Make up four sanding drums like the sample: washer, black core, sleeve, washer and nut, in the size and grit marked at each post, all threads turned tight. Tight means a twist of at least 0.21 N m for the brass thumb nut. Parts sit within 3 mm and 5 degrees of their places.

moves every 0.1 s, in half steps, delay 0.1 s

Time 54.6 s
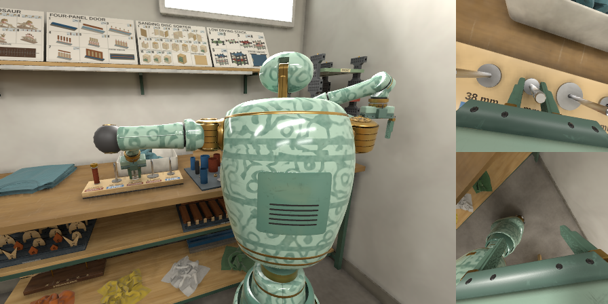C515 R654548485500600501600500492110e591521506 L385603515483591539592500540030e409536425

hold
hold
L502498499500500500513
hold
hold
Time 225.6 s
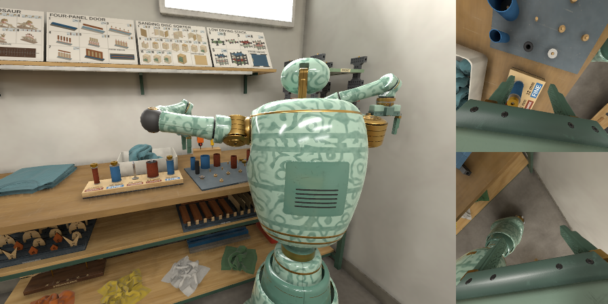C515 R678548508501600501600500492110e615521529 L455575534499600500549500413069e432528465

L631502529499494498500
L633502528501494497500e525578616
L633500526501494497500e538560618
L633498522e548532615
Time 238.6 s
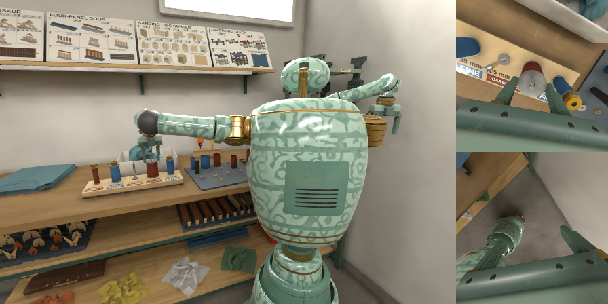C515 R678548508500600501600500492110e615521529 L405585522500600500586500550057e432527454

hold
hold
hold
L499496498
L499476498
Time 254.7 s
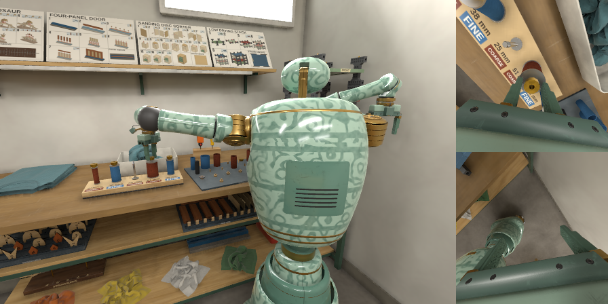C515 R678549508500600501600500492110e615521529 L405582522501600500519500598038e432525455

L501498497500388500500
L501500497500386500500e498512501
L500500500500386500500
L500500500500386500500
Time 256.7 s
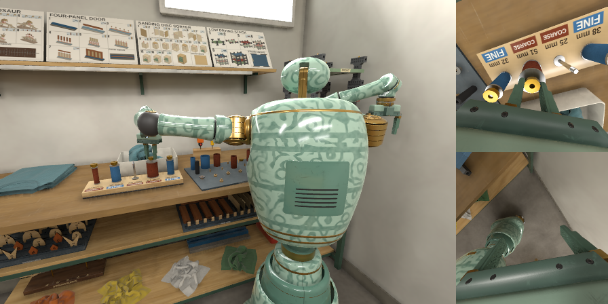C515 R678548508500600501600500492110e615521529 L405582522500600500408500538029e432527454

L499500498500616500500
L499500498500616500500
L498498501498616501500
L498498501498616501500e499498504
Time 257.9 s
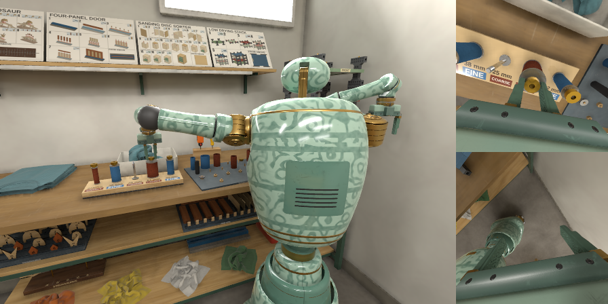C515 R678548508501600501600500492110e614521529 L405582522501600499597500524029e433521455

L499498504500616500500e501494504
L499498504500616500500
L501498504500616500500e501496502
L501498504500616500500
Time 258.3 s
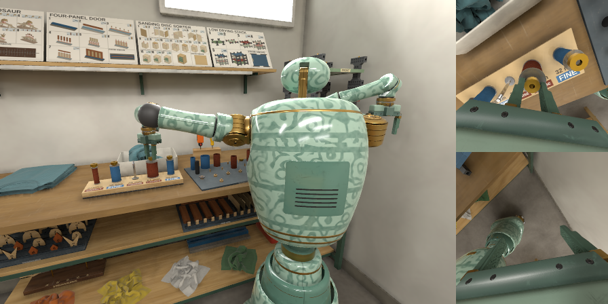C515 R678548508501600501600500492110e614521529 L405582522500600499583500444029e433520455

L501498504500616500500
L501498504499614498500e501498502
L503498503499616498500
L503498503499616498500
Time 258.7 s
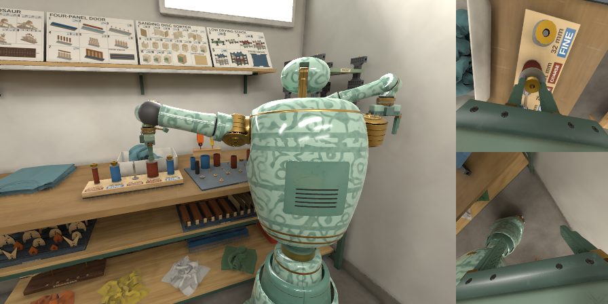C515 R678548508501600501600500492110e615521529 L405582522500600499515499401029e433519455

L503498501499616498500
L503498501500586500500
L503498501500542500500
hold
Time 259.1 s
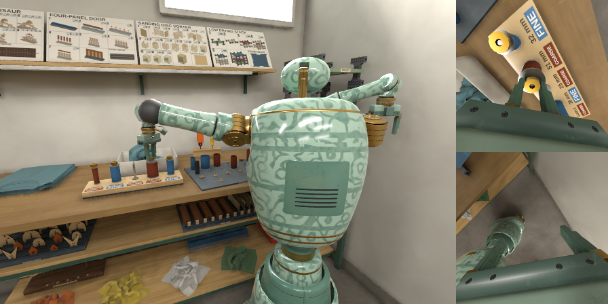C515 R678548508501600501600500492110e615521529 L405582522500600500448500414029e434517456

hold
L503496501500498500510
L503496501500498500508e498508501
hold
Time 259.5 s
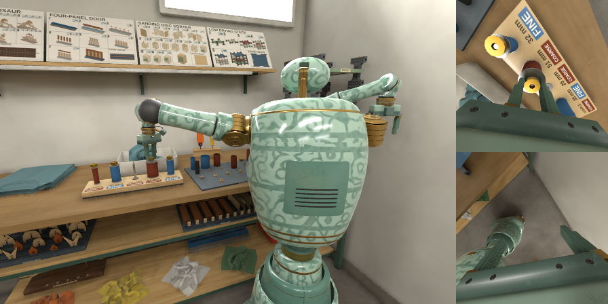C515 R678548508501600501600500492110e615521529 L405582522500600500447500415039e434517456

L500500500500470500500
L499498498500426500500
L499498498500398500500
L500498500500388500500e498508501
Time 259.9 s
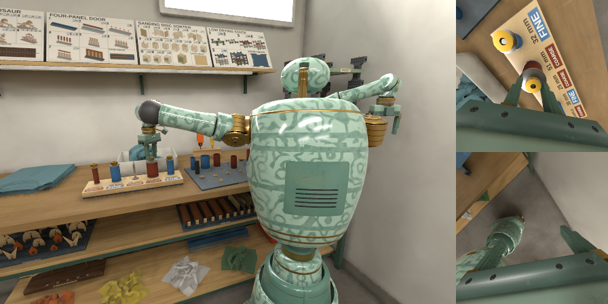C515 R678548508501600501600500492110e615521529 L405582522500600500478500402037e434518456

L500500500502386499500
L502500499502386499500
L501498497501388502500e499508496
L500498500501386502500
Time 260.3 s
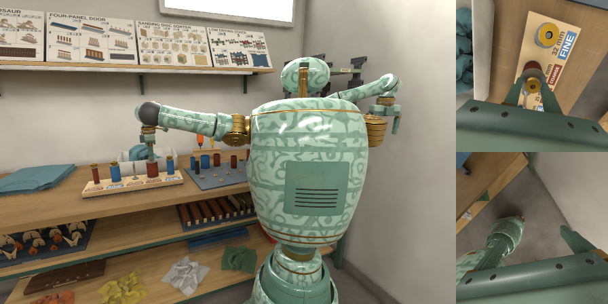C515 R678548508500600501600500492110e615521529 L405582522500600500556499417037e433519455

L500500500500386500500
L499500498500386500500e498508501
L499500498503386501500
L502498499503386501500
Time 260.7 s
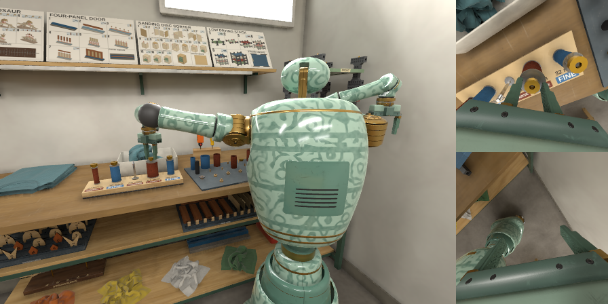C515 R678548508500600501600500492110e615521529 L405582522500600499599500485037e433521455

L502498499500388500500e498510501
L502500499500386500500
L500500500500386500500
L499500498500386500500e499510498
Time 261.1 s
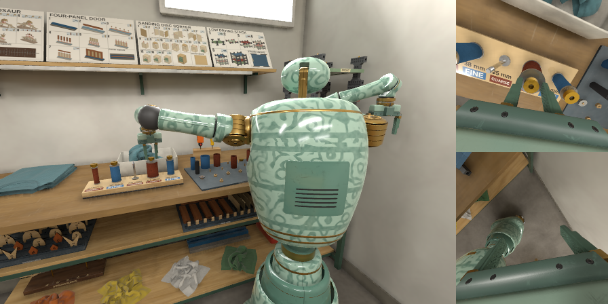C515 R678549508500600501600500492110e615521529 L405582522500600499578500562037e433523455

L499498498501386502500
L500500500501386502500
L499500498500388500500
L501500497502388499500e497512499
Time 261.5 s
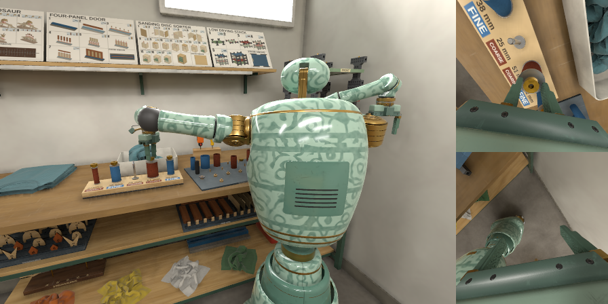C515 R678548508500600501600500492110e615521529 L405582522500600499507501600037e432524455

L501498497500386500500
L500498500500386500500
L500500500500386500500
L500500500501386502500e499514496
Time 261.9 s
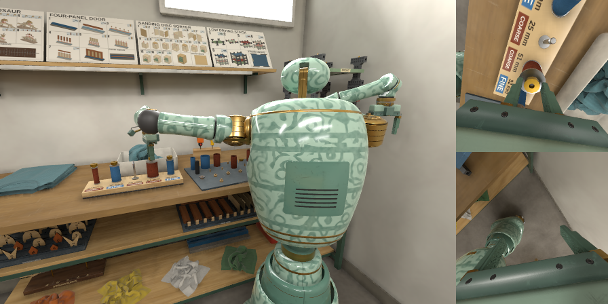C515 R678548508500600501600500492110e615521529 L405582522501600500432501573037e432526455

L501500497501386502500
L502500499500386500500
L502500499500386500500
L500500500502388499485
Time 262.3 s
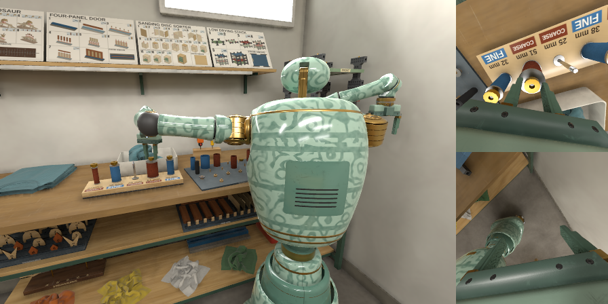C515 R678548508500600501600500492110e615521529 L405582522500600499400500500037e432528454

L499498498502416499500
L501498497500458500500
hold
hold
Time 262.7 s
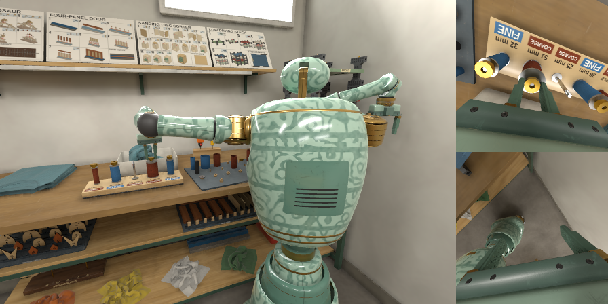C515 R678548508501600501600500492110e615521529 L405582522500600500412500453030e432528454

L502498499499530498490
L502498499499574498500e499500504
L502498499500604500500
L502498499500614500500
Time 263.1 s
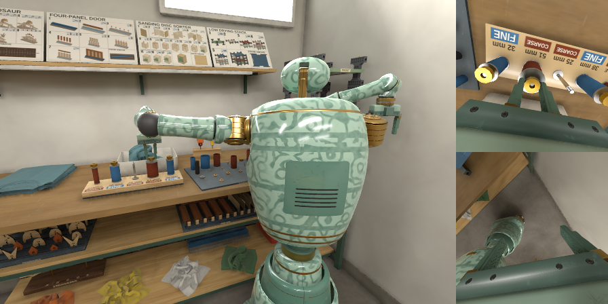C515 R678549508500600501600500492110e615521529 L405582522500600500401500484030e432528454

L501498497500614500500
L499498498500614500500e500496500
L499498498498614501500
L500498500498614501500
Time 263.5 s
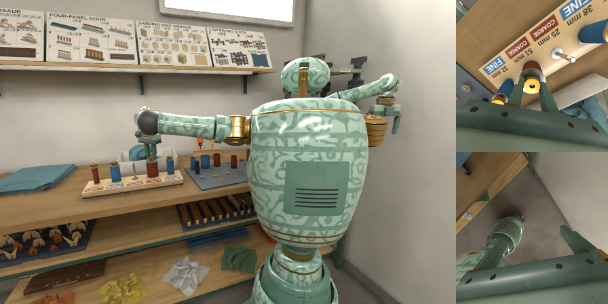C515 R678548508500600501600500492110e615521529 L405582522500600500422500562030e432527454

L500498500500614500500
L500498500500614500500
L498498501500614500500e501496502
L498498501500614500500
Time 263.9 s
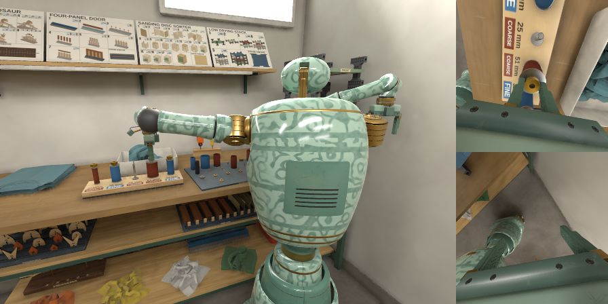C515 R678548508500600501600500492110e615521529 L405582522500600500492500600030e432524454

L498498501498614501500
L498498501500614500500
L499498503500614500500e501496502
L499496503501614502500
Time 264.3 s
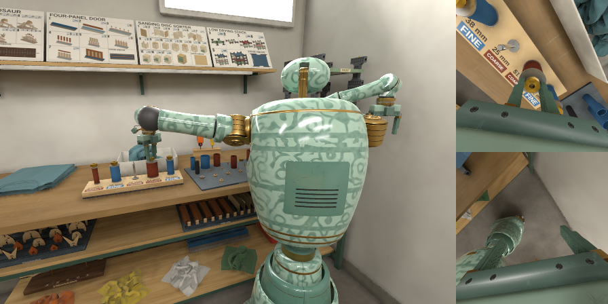C515 R678548508500600501600500492110e615521529 L405582522501600499568500574030e433523455

L499496503500614500500
L499496503500614500500
L499496504502614499500e501494502
L499496504502614499500
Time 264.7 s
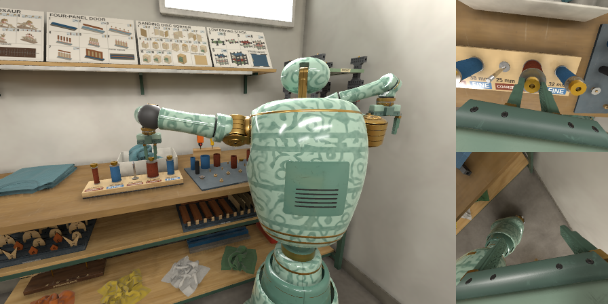C515 R678548508501600501600500492110e615521529 L405582521500600499600500501030e433521455

L501496504502614499500e500498500
L501496504500614500500
L501496504500614500500
L501496504500614500500
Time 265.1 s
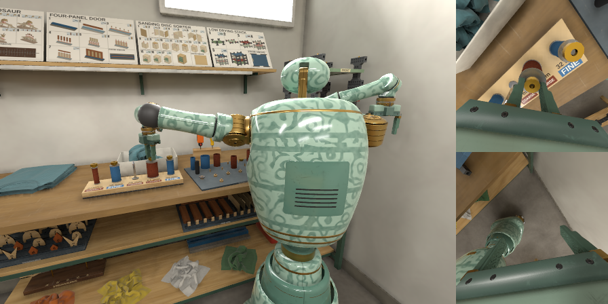C515 R677548508501600501600500492110e614521529 L405582522500600499568499427030e433519455

L501496504499614498500e502496499
L503496503499614498500
L503496503499614498500
L503496503500614500500
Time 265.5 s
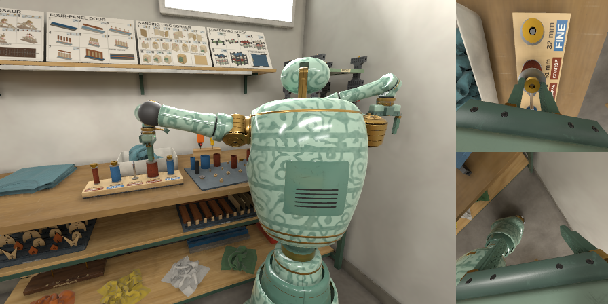C515 R677548508501600501600500492110e615521529 L405582522500600499493499400030e434518456

L503496503500586500500e500500500
L503496501500542500500
hold
hold
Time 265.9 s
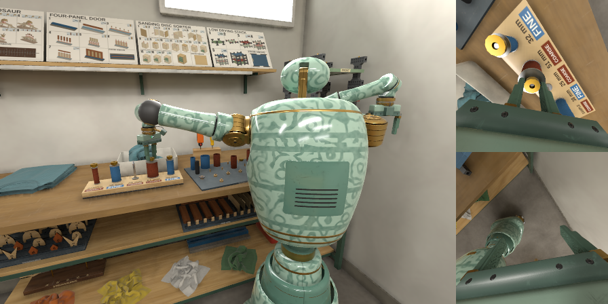C515 R677548508501600501600500492110e615521529 L405582522500600500446499416030e434518455

L503496501500498500510
L503496501500498500508
hold
L500500500502472499500
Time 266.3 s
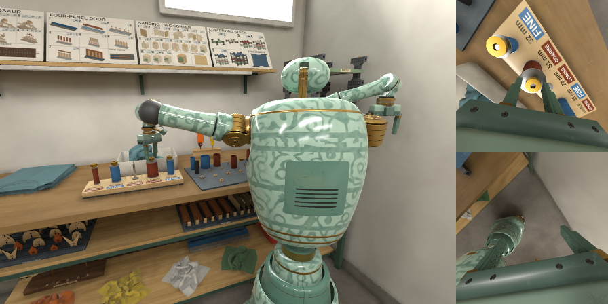C515 R678549508500600501600500492110e615521529 L405582522500600499447499415038e434518456

L500500500502428499500
L499498498500396500500
L499498498500386500500
L500500500500386500500e499512496
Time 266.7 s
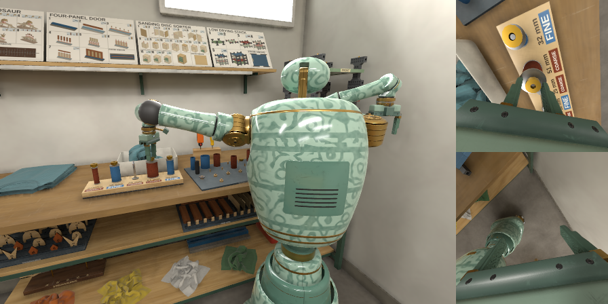C515 R678549508500600501600500492110e615521529 L405582522500600499498499400038e434518456

L502500499503386501500
L500498500503388501500
L499498498500386500500
L501500497500386500500e497512499
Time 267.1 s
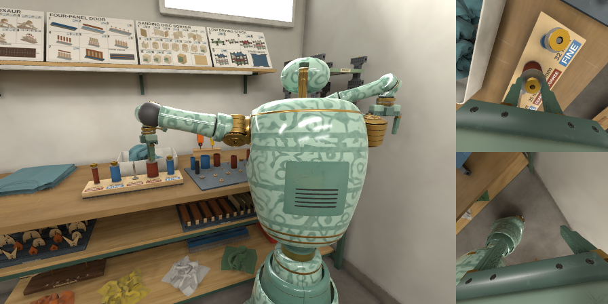C515 R678548508500600501600500492110e615521529 L405582522500600500571500430038e433520455

L502500499500386500500
L500498500503386501500
L499498498501386502500
L499500498500386500500
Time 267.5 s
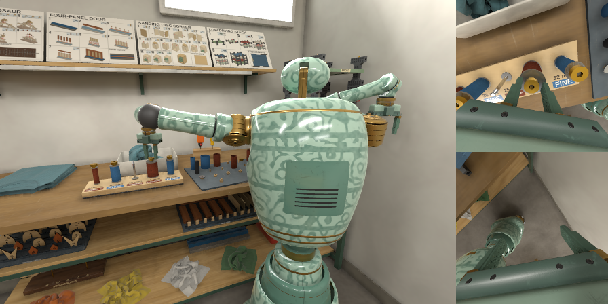C515 R678548508500600501600500492110e615521529 L405582522500600500600500505038e433521455

L500500500500386500500e498512501
L500500500501386502500
L502498499501386502500
L501500497502388499500
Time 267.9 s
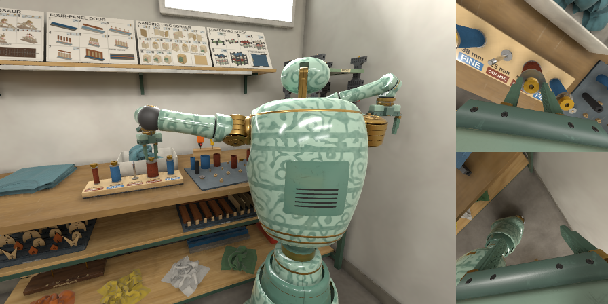C515 R678548508500600501600500492110e615521529 L405582522500600499564501577038e433523455

L499500498502388499500e499512496
L500500500500386500500
L500498500500386500500
L502498499500386500500
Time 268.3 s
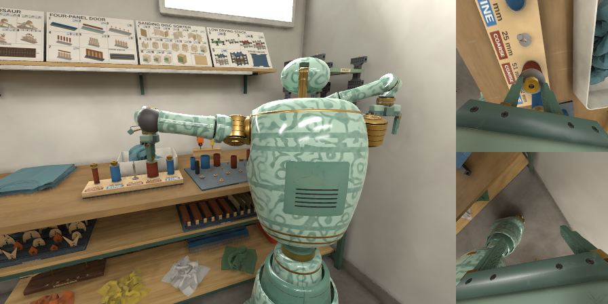C515 R678548508500600501600500492110e615521529 L405582522501600499488501599038e432525455

L501498497501386502500e499512496
L499500498500386500500
L500500500500386500500
L500500500500386500500
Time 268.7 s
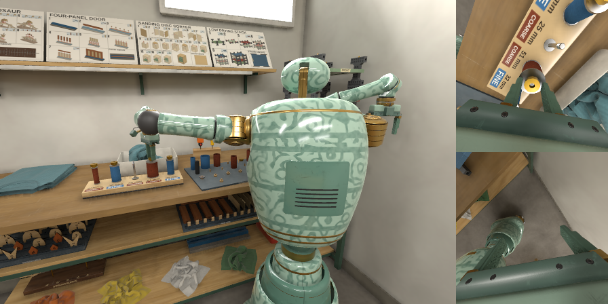C515 R678548508500600501600500492110e615521529 L405582522501600500419501558038e432527454

L502500499500386500500
L501500497500386500500e499512498
L499500498500388500485
L500500500500416500500
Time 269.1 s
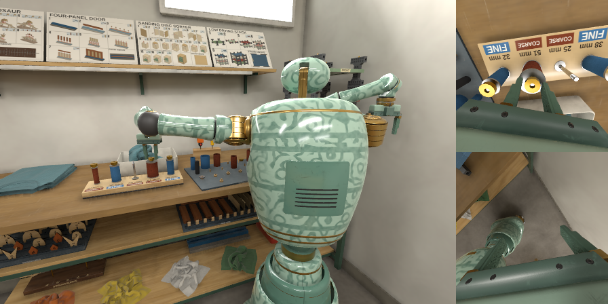C515 R678549508500600501600500492110e615521529 L405582522500600500402500480038e432529454

L502498499500458500500
hold
hold
L502498499500532500490
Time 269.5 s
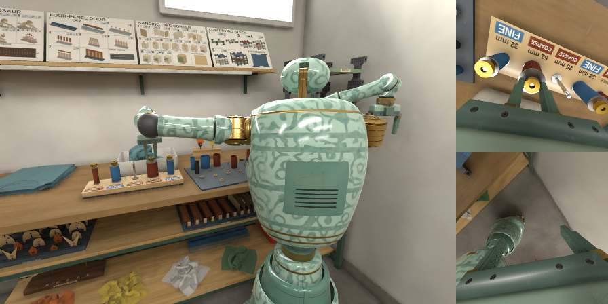C515 R677548508501600501600500492110e615521529 L405582522500600500412500453030e432529454

L502498499500580500500
L502498499500614500500
L502498499500622500500e500496500
L502498499500622500500
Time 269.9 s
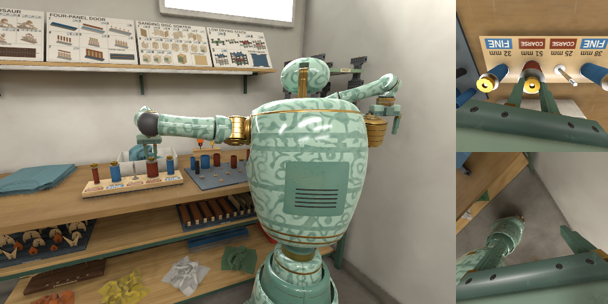C515 R678548508501600501600500492110e615521529 L405582522500600500400500510030e432527454

L500498500500622500500
L500498500500622500500
L500498500498622501500e501494502
L500498500498624501500
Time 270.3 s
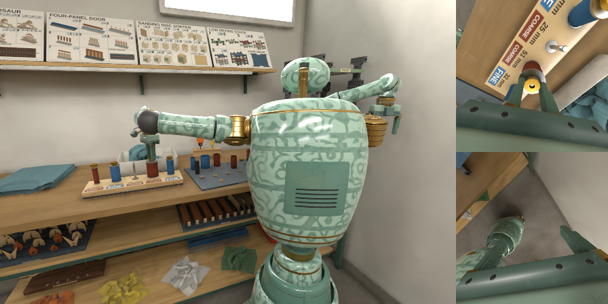C515 R678548508500600501600500492110e615521529 L405582522500600500444500583030e432525454

L500498500500624500500
L500498500500622500500
L500498500500622500500e500498500
L499498503498622501500
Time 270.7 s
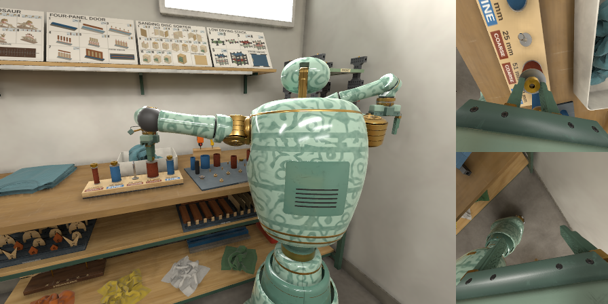C515 R678548508500600501600500492110e615521529 L405582522500600500529500596030e433524454

L499498503498622501500
L499498503500624500500
L501498502500624500500
L501498502500622500500e501494502
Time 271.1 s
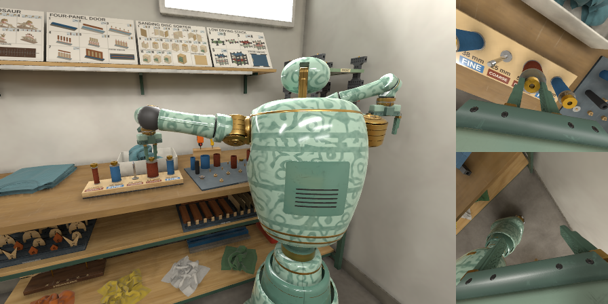C515 R678548508500600501600500492110e614521529 L405582522500600499593500538030e433521455

L501498502500622500500
L501496504500622500500
L501496504499622498500e501496502
L501496504499622498500
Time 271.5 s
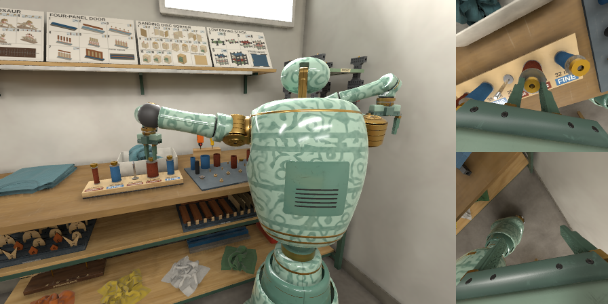C515 R678548508501600501600500492110e614521529 L405583522499600499588500453030e433520455

L501496502499622498500
L501496502500624500500
L501496502500624500500e502496499
L501496502500622500500
